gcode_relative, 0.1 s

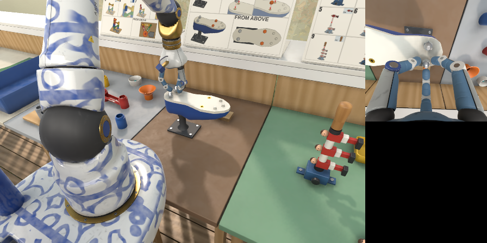R 506 81 169, 0 1 -100, 42 91 1, 25, tips 0 -20 147, 18 10 147, -17 10 146. Base. Camera -114 -328 589, 67 42 -61, 49 -87 -7

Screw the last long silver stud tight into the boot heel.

G91 G1 X-0.3 Y0.0 Z-0.4 A0.0 B-0.1 C7.4 S24.7
